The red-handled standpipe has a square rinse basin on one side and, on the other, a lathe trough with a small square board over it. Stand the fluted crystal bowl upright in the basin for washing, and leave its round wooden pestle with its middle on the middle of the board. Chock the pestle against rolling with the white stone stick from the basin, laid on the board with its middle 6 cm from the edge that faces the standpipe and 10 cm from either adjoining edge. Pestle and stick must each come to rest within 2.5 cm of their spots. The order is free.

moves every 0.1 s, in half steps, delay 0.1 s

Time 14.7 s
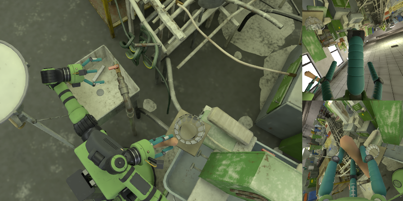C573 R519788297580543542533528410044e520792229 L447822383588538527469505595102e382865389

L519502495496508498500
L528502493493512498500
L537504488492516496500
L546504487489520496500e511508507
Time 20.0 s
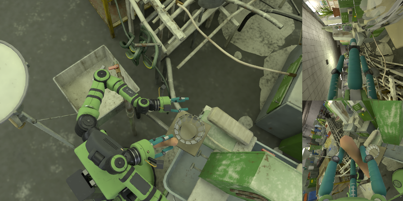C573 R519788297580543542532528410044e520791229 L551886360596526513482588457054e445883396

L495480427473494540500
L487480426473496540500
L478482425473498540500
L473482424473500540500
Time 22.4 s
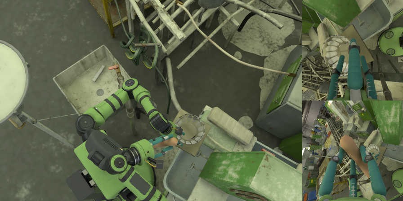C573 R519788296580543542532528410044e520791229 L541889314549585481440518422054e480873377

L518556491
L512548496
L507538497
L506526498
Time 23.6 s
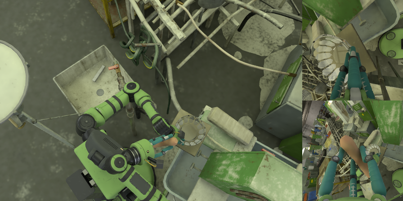C573 R519788297580543542533528410044e520791229 L544899313549585482441517421012e480879376

hold
hold
hold
L500480497
L500462497
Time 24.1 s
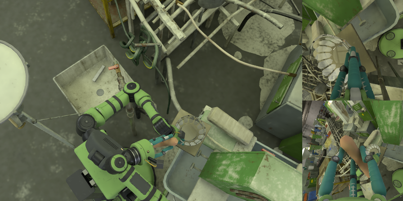C573 R519788297580543542533528410044e520791229 L544899313549585482441517421011e480879376

L502438499
L500426500
L497424500
L496434501
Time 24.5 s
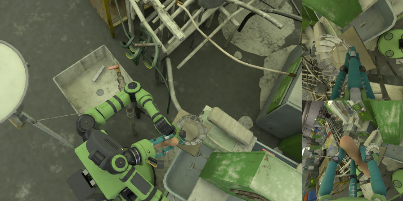C573 R519788297580543542533528410044e520791229 L545891313548586481441516421011e482873375

L497456500
L497476500
hold
hold
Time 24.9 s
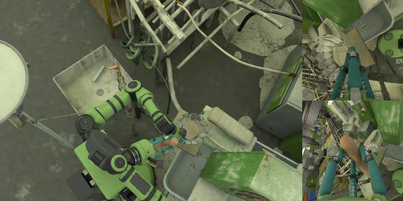C573 R519788297580543542533528410044e520791229 L544884313548586481441516421011e483870375

hold
hold
L498496501505500496500
L500496503
L505494522505496496500
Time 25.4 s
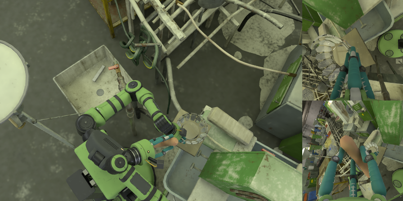C573 R519788297580543542533528410044e520791229 L544884313548586481441516421011e483870375

L511492545503494495500
L519490575503490495500
L522492595503488495500
L526490610505484496500
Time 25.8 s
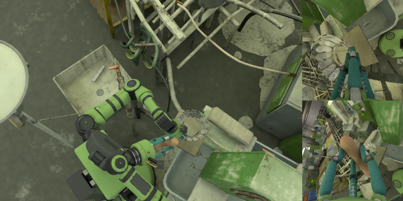C573 R519788296580543542533528410044e520791229 L546884319550585483443517420011e481870377

L529490620505482496500
L530490624506482495500e460486540
L531490629506482495500
L528490628506482495500
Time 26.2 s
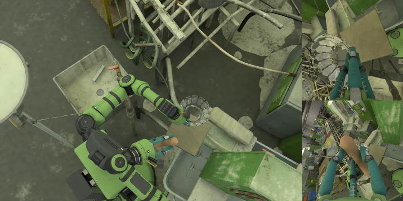C573 R519788297580543542533528410044e520792229 L551883338551585488451518415011e475869383

L528488631506482495500
L525490631506482495500
L525492631506480495500
L524492629506480495500
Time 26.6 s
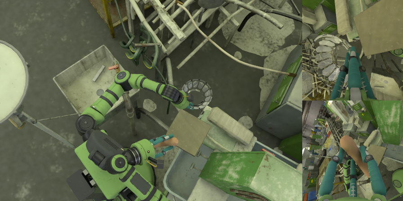C573 R519788297580543542533528410044e520792229 L557883362553584495461520410011e469867388

L522492626506482495500
L518492619508482494500
L515492611508484494500
L513492600508484494500
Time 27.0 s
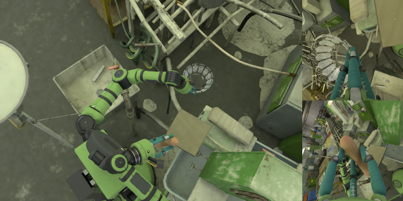C573 R519788297580543542533528410044e520792229 L561883383555584502471521407011e467866390

L511492591506486495500
L510492579506488495500
L508492565506490495500
L505492542
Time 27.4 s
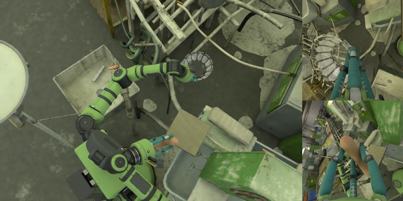C573 R519788297580543542533528410044e520792229 L563883399556583507478523405011e468864390

L503492520505496496500
hold
hold
L497492497504500499500
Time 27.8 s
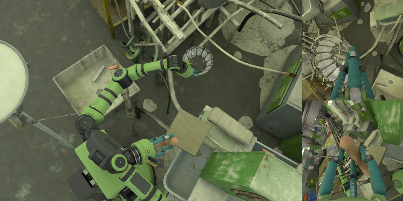C573 R519788297580543542533528410044e520792229 L564882403556582509481523405011e468864390

hold
hold
hold
L497488500
L501478502
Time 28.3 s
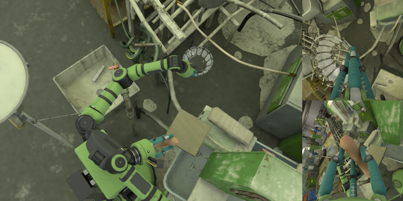C573 R519788297580543542533528410044e520792229 L564882403556582509480524405011e468864389

L504464505
Re500498500 L508452509506500498500e525480483
L507442515e532478479
Re500498500 L508432519e537472470
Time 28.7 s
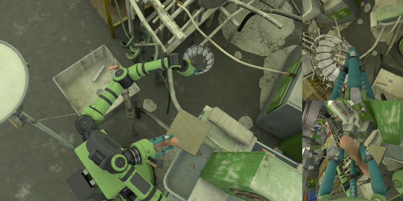C573 R519788297580543542532528410044e520792229 L565877404556582509480524405011e472860387

Re500498500 L504426527506498498500e538462467
Re500496500 L501420533506496498500e537452466
L493418539505494496500e534444465
Re500498500 L487420544505492496500e527434463
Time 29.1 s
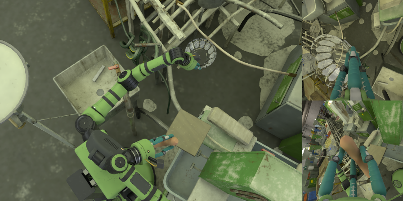C573 R519788297580543542532528410044e520792229 L566868408556582510481524405011e476855383

L478424553505488496500e519430467
Re502490499 L470428562506484498500e509422470
L459444571507480497500e501428479
Re503492500 L452460574506480498500e493450495
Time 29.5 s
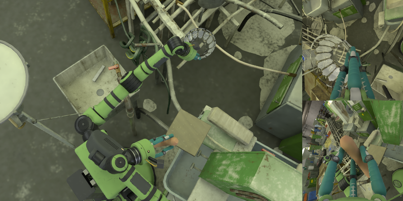C573 R519788297580543542533528410044e519792229 L562855419555582514488524404011e480840376

L445480575506478498500e492492512
Re506488498 L442498575506478498500e496530524
L439520572507478497500e502566524
Re502494499 L442536565506480498500e509584518
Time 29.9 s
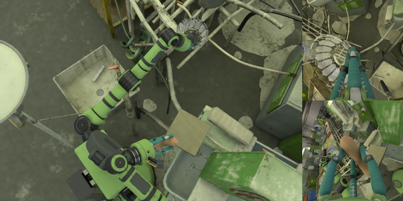C573 R519788297580543542533528410044e520792229 L554852430554582521500525403011e478842378

Re502494499 L441548555506482498500e513592510
Re502488499 L444554542506484498500e517588499
L448560531506486498500e518586491
Re500500500 L454562519504488499500e517578483
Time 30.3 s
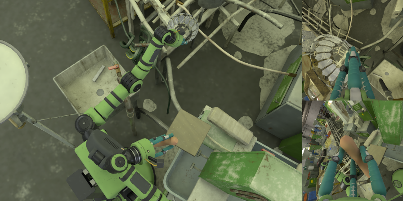C573 R519788297580543542533528410044e520792229 L546859439552581526508526404011e480853379

Re503498500 L460558514e515568480
Re503490500 L466550509507494499500e515556478
L471546503e515550480
Re499500498 L479536499506496501500e511536481
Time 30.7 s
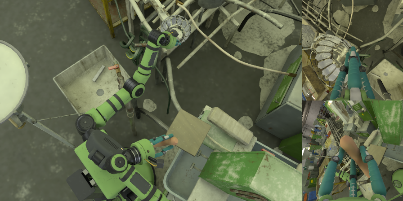C573 R519788297580543542533528410044e520791229 L539871443551581529514526404011e483867375

L483522498e508524488
Le507514492
hold
hold
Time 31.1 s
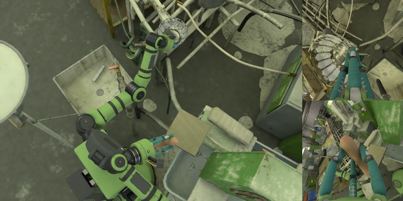C573 R519788297580543542533528410044e520791229 L537876443550581530515526405011e484870374

hold
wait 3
L498490494
hold
hold
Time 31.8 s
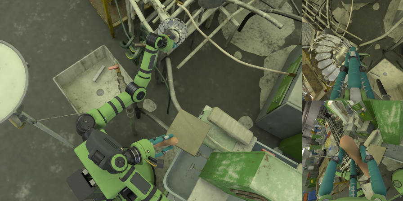C573 R519788297580543542533528410044e520791228 L536876443550581530515526405011e484870373

hold
hold
L496492498
L493486503
L485474510504498502500
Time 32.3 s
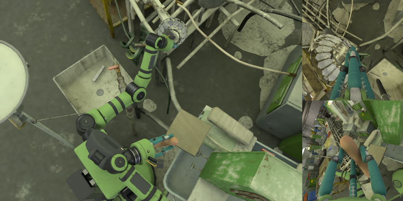C573 R519788297580543542533528410044e520791228 L536876442550581530515526405011e484870373

Re500502500 L472458520504494502500e497462512
Re500504500 L458442528503490500500e496446514
L442426539504488499500e491432517
Re500500500 L422412547504486499500e483418521
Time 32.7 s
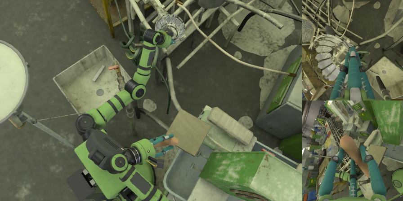C573 R519788297580543542533528410044e520791228 L531868447548582531519525405011e483863376

Re500504500 L399400553503482500500e475404523
L370396555501476502500e468398523
R496498495500500500500 L345396553501474502500e462396520
R496498495 L323406544503472500500e462404513
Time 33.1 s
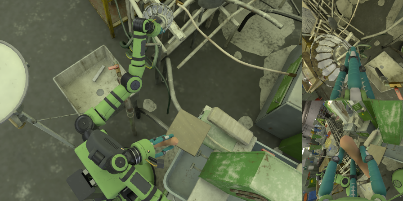C573 R519788297580543542533528410044e520792229 L515855456544582535528524407011e480851379

L312430528503472500500e470418504
Re500496500 L308460510501474502500e478430492
L322492489498480501500e493440485
L345518470497486503500e502448478
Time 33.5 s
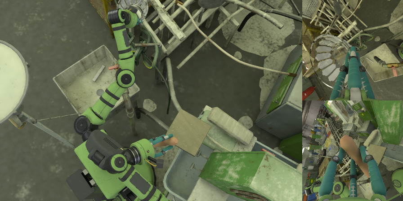C573 R519788297580543542533528410044e520792229 L484844461539583540542523412011e474836380

L377538455498494504500e509456470
L406546447498500504500e511458466
L431550443501506504500e512462464
L448548442501510504500e509464467
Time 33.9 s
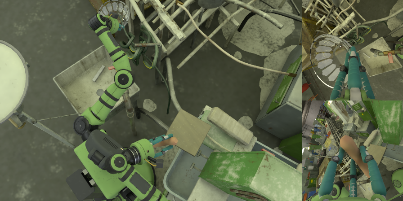C573 R519788297580543542533528410044e520792229 L463851455538584539546520413011e474828376

L462542443501512504500e506468469
L474534449501512504500e503470472
L483526457503510503500e501474476
L491516469503508503500e502482483
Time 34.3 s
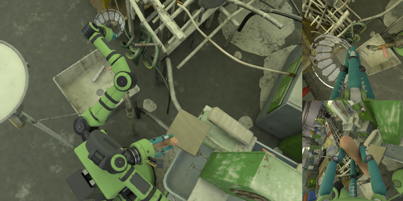C573 R519788297580543542533528410044e520792229 L457859446539585535540519410011e475823371

L495506481e501490492
Le500494497
hold
hold
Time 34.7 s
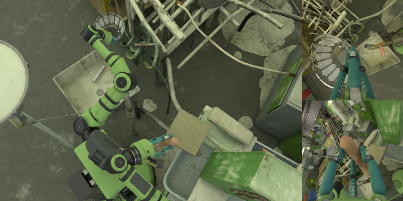C573 R519788297580543542533528410044e520792229 L456861444540586534537518409011e475821369

L499494496
L488492494
L459488494506494501500e480478503
L420486490504488499500e458456505
L378490479504482499500e437436502
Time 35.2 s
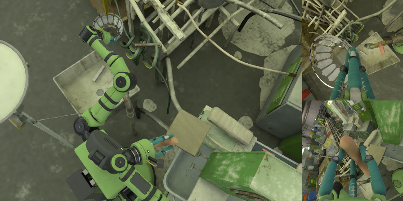C573 R519788297580543542533528410044e520792229 L453860443539585534539519410011e474820369

L349502462506480501500e421424497
L338522442506480501500e409420489
L350542425506484501500e405422481
L379558413e406430475
